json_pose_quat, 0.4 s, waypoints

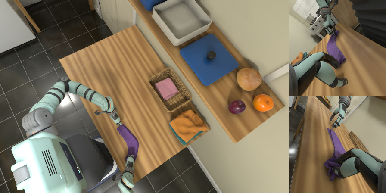R 321 -149 13, 8 8 -99, 72 68 12, 0, tips 15 36 102, 19 48 105, 3 46 104. L 371 115 39, -2 10 -100, -17 98 10, 39, tips 12 -13 104, 18 -65 105, 3 -66 105. Base. Camera 345 -118 1221, 23 22 -95, 84 -54 8
{"right": {"position": [0.321, -0.149, 0.013], "rotation": [0.022, 0.394, 0.917, 0.054], "gripper": 0.000, "thumb": [0.015, 0.036, 0.102], "index": [0.019, 0.048, 0.105], "middle": [0.003, 0.046, 0.104]}, "left": {"position": [0.371, 0.115, 0.039], "rotation": [0.004, 0.084, -0.995, -0.049], "gripper": 0.039, "thumb": [0.012, -0.013, 0.104], "index": [0.018, -0.065, 0.105], "middle": [0.003, -0.066, 0.105]}, "base": [0.000, 0.000, 0.000]}

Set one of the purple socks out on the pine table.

{"right": {"position": [0.321, -0.149, 0.010], "rotation": [0.021, 0.394, 0.917, 0.052], "thumb": [0.016, 0.058, 0.091], "index": [0.016, 0.029, 0.096], "middle": [0.003, 0.039, 0.100]}, "left": {"position": [0.388, 0.209, 0.102], "rotation": [0.000, 0.084, -0.996, 0.000]}}
